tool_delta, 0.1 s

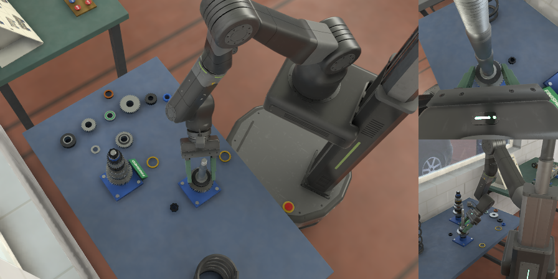R 73 1297 460, 9 70 -71, -99 0 -13, 60. Base. Camera 1397, 7 91 41, 100 -7 0

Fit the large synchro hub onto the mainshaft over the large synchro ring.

R501500502500499500508 B500500500
